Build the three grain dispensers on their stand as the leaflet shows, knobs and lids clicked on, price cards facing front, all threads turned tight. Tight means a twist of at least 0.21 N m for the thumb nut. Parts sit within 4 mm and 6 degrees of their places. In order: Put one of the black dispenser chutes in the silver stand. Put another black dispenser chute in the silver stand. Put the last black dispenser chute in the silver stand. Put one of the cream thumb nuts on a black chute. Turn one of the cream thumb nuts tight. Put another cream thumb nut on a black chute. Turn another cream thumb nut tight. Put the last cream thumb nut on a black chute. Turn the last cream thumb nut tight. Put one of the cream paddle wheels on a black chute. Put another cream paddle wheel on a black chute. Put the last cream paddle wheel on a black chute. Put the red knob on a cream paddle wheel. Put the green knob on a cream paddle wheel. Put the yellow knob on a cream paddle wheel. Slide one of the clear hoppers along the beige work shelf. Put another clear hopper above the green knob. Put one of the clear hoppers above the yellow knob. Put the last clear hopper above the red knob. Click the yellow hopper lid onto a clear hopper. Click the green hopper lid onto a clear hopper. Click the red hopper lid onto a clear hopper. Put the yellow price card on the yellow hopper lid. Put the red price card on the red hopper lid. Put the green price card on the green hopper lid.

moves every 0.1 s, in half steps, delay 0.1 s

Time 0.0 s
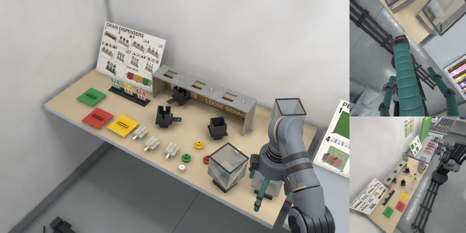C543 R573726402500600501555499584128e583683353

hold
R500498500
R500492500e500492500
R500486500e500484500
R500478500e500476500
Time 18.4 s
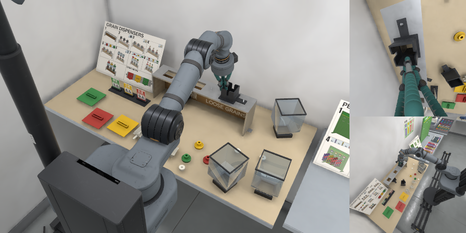C543 R558735553516596523496524403009e521646486

hold
hold
hold
hold
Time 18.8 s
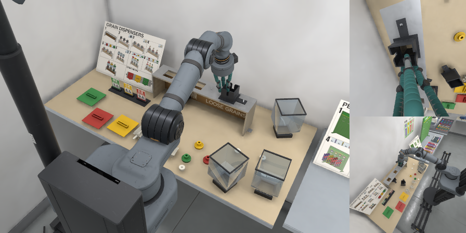C543 R558735553516596523496524403026e521646486

hold
hold
R495472495
R488448488
R474450482500502500500
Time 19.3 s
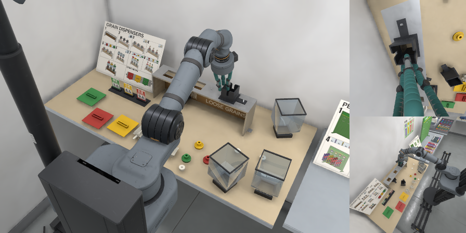C543 R558731553516596523496524403026e520644485

R461470480498504502503
R438496483499510506503
R416518481501518510500e466466495
R402528477500522512500
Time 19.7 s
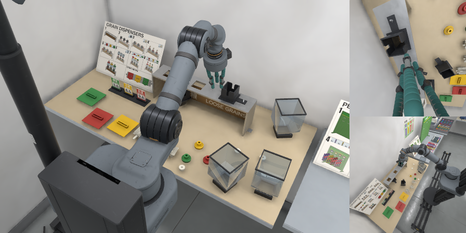C543 R547727549515596523490525404029e515632483

R397530474500524514500
R394532476502524514500
R392534478502524512500
R394536476502524512500
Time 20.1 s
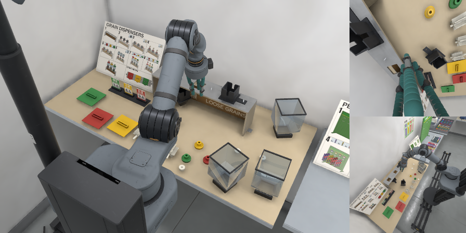C543 R524734544509597523470524408029e505626482

R396538478504524513500
R404548480504524513500
R418554482504522513500
R441558487502518510500
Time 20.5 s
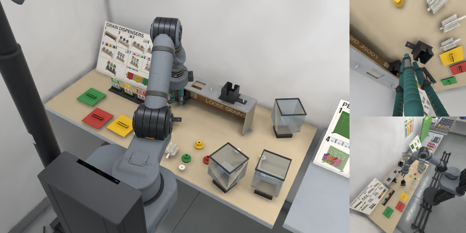C543 R502743540505597525452524416029e493625485

R467554493503514509500
R486534496501508504500
hold
hold
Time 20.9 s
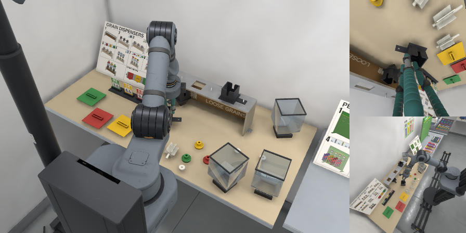C543 R495753538502597526444523421029e489630489

hold
hold
R499522508502500500500
R498544514504502501500
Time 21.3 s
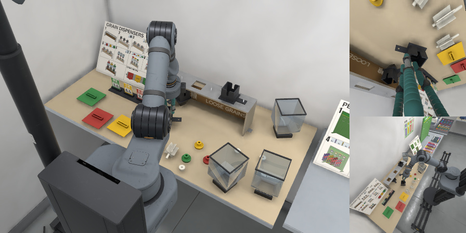C543 R495753538502596526444523421029e489630489

R500550514
R500542512502500500500
R499524506
R500508502
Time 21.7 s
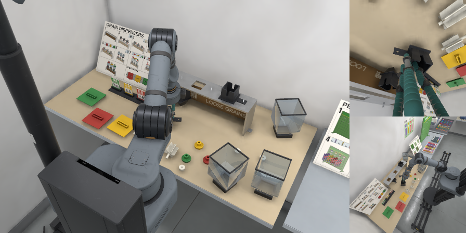C543 R495763541502596528443524421029e490639493

R500500500
R500500500500500500471
hold
hold
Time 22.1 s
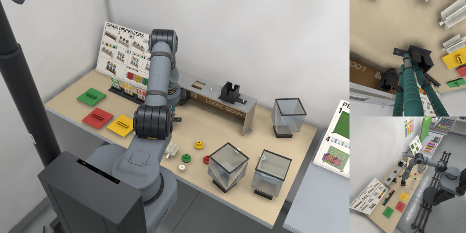C543 R495763541502596528443524421027e490640494

hold
hold
hold
hold
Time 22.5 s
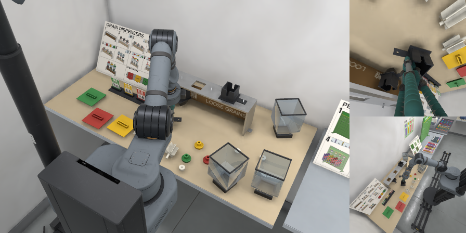C543 R495763541502596528443524421010e490640494

hold
hold
hold
R506474501
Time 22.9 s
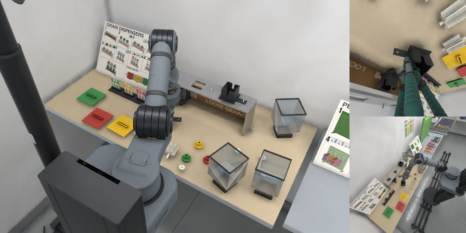C543 R495763541502596528443524421009e490640494

R514452498500502500500
R533444493500508500500
R556446490500514500500
R574444489500518500500
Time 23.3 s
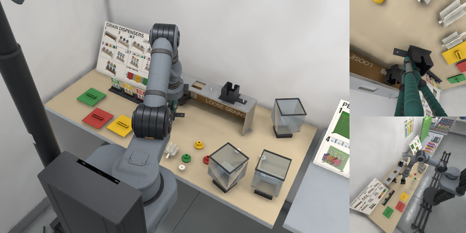C543 R500753540504596528440525424009e492633490

R583442486500520500500
R579444485500518500500
R567452488500516500500
R539472494
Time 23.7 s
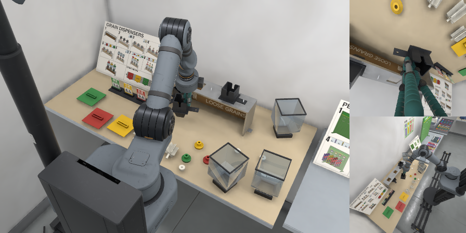C543 R517741537507596528430524433009e500625483

hold
R500500502
hold
hold
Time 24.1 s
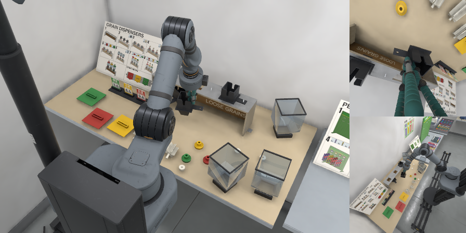C543 R520739537508596527429524434009e502623481

B501506500
B501517500
B500531500
B501542500
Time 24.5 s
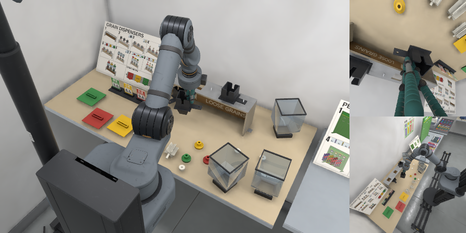C543 R518739539507596527428524435009e500623483

B502551500
B502557500
B502562500
B502564500
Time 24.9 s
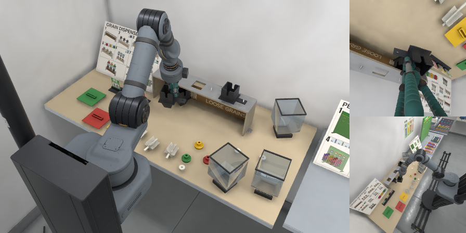C543 R498739552508596527429524434009e482623494

B502563499
B502559499
B501553500
B501545500
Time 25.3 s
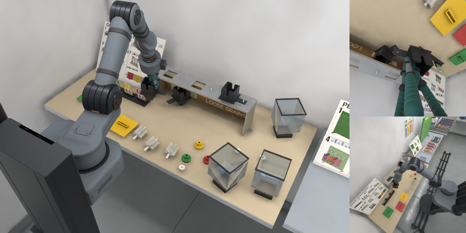C543 R475739567508596527429525434009e459623510

B501534500
B501523500
B501511500
hold
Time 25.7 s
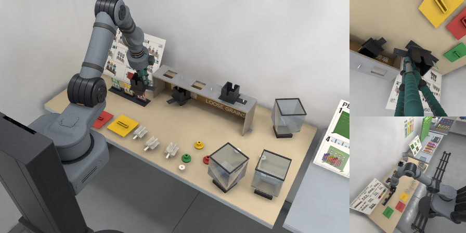C543 R463739575508596527429525435009e445623518

hold
hold
hold
hold
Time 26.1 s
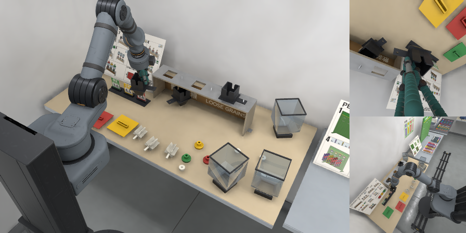C543 R464739574508596527428524435009e445623518

hold
hold
R514474500500504500500
R532448503500510500500
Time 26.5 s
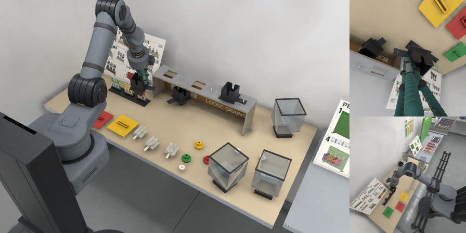C543 R464739574508596527428524435009e445623519

R556436506500514500500
R576438507500516500500
R587442511500516502500
R588446517500516500500
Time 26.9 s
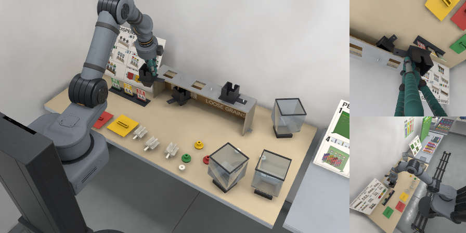C543 R477725575511596526422524443009e448619514

R583454528500516498500
R573466539502514498500
R561482552502514500500
R550498560502512500500
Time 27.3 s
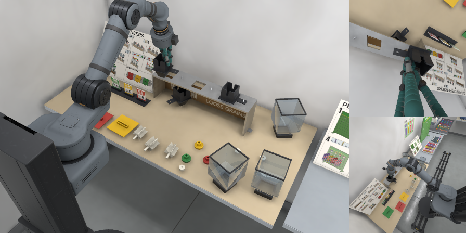C543 R495716582513596524416523452009e457624514

R535518550502510498500
R521528535503508496500
R509518520
hold
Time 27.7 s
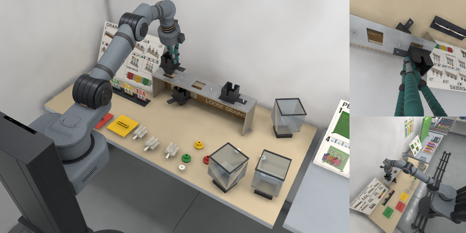C543 R501721591515596522412523458009e462640522

R500498502502500500500
hold
hold
hold
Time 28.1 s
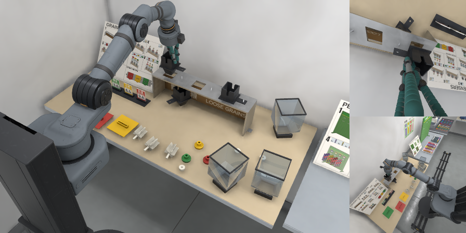C543 R501721591515596523412524458009e462641523

hold
R498514500
R498530500
R500538500
R500534500
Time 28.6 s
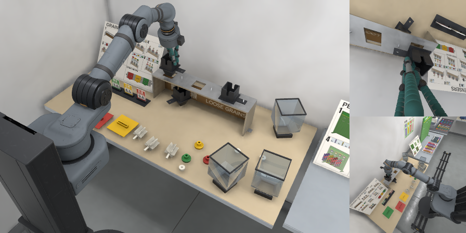C543 R501724591515596523412524458009e462642523

R500530500
R500528500
R500528500
R500526500
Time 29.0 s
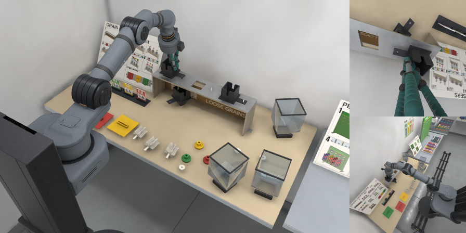C543 R501731591515596523412524458009e463645524

R500516500
hold
hold
hold
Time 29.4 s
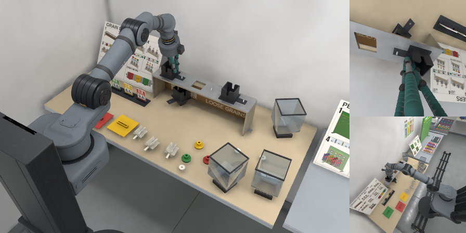C543 R501734591515596524412524458009e463646524

hold
R500500500
R500500500500500500517
hold
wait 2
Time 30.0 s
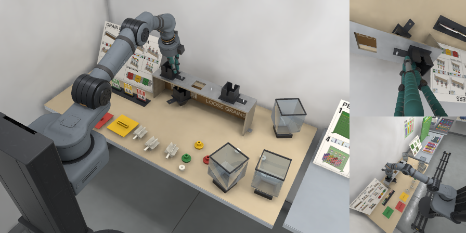C543 R501734591515596523412524458016e463646524

hold
hold
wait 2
R495470493
R489442482500500500520
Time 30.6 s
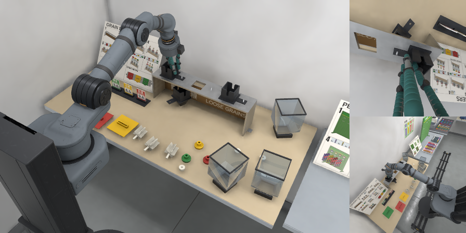C543 R501734591515596524412524458026e463646524

R479442466498494500500
R467460449494482501500
R452482428488466500500
R443496411484452498500
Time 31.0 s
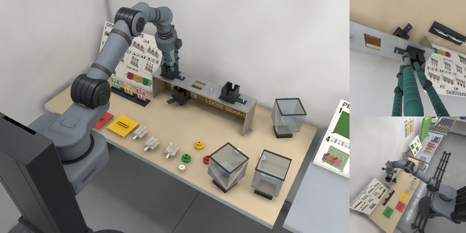C543 R497723584514596523415524453041e460632519

R443508411484450496500
R449522422484454496500
R464546444485458494500
R481566467487460494500
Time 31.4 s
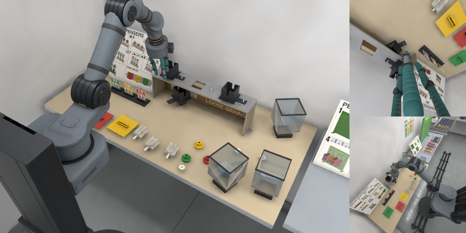C543 R485725566511598518438520424046e454619511

R497588493487454494500
R514602514487448490500
R524606528488446488500
R525602534490448486500
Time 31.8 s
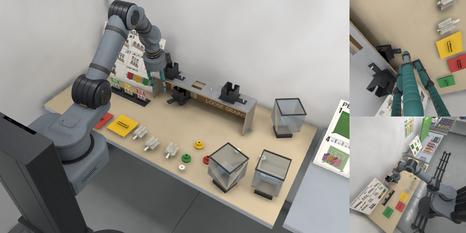C543 R484743564512599512469515406046e457628518

R524588532496454487500
R518568527498464490500
R510536516499480494500
R503510507
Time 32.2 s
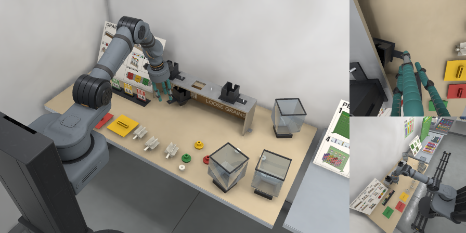C543 R489762570516598510504510401046e459647526

hold
R502500500502500498500
R502500500
hold
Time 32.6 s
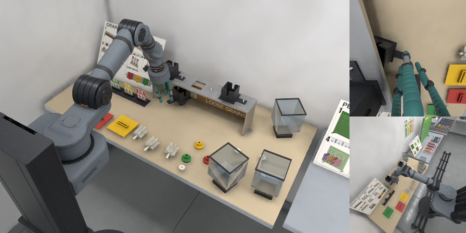C543 R489764571517598511507510401046e459648527

hold
hold
R503524505
R507546507502500500500
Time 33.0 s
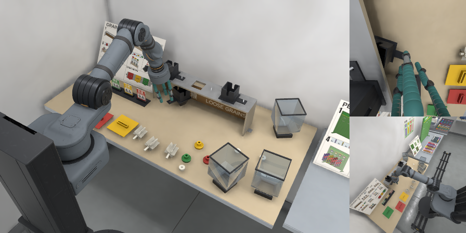C543 R489764571518598511507510401046e459648527

R509552507
R509544507502500500500
R503524505
hold
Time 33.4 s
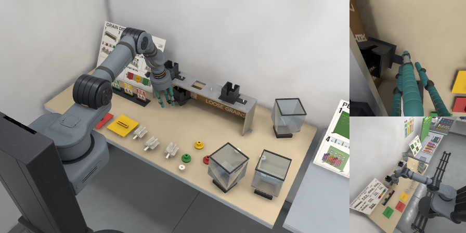C543 R491775572517598512507511401046e461657528

R500500500
R500500500500500500460
R500500500500500500460
R500500500500500500460
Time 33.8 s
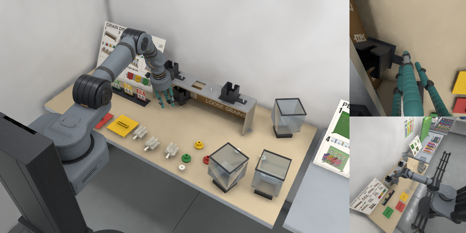C543 R491775572517598512507511401043e461658528

R500500500500500500460
hold
hold
hold
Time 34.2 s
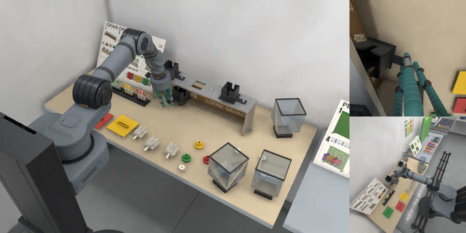C543 R491775572517598512507511401033e461658528

hold
hold
hold
R507498477500484500500
R513496453500466500500
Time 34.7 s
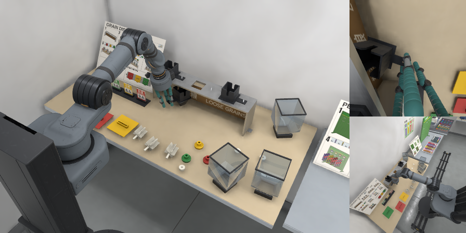C543 R491775572517598512507511401033e461658528

R519496440500460502500
R521498440500460502500
R520500444500458502500
R522500447500458502500
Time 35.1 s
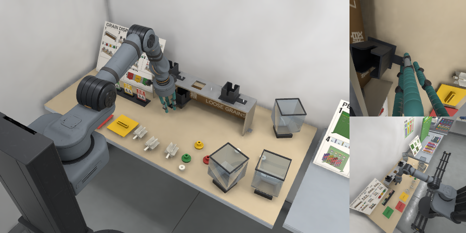C543 R494774561513598517534511407033e469652522

R524498449500460502500
R525498451500460502500
R525500455502458502500
R525500457502458502500
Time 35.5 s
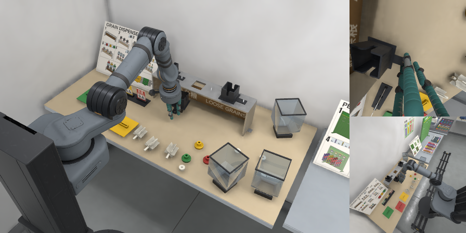C543 R499774550508598519561510422033e480650512

R526498459502458502500
R528498464502458502500
R529498468502458502500
R529500468502458500500
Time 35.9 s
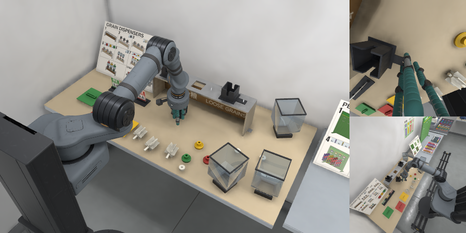C543 R505774540501598521583511445033e488652499

R529500470502458500500
R526498472500460500500
R526498476500464500500
R521500481502468500500
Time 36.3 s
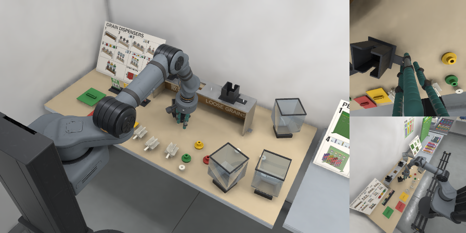C543 R511774534494598520596511475033e495655491

R512502490502482500500
R505504497
R500502500500500500500
R500500502
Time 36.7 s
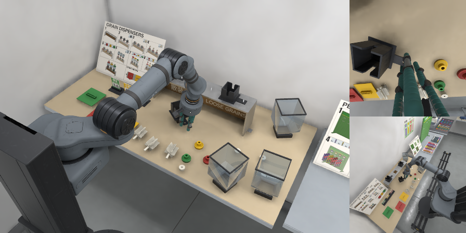C543 R514775531491598519599511489033e498656488

hold
hold
R500500500500500500513
hold
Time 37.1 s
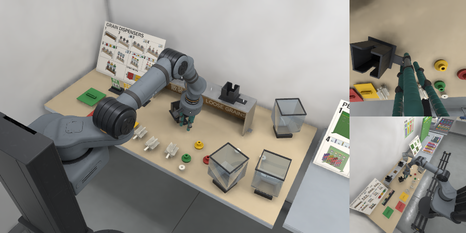C543 R514775531491598519599511489033e498657488

hold
hold
hold
hold
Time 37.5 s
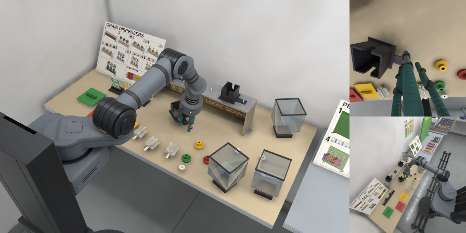C543 R514775531491598519599511489046e498657488

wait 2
R503466492e498474486
R506432487500500498482e494444475
R506418489499500494500e485430480
R500426498498500490500
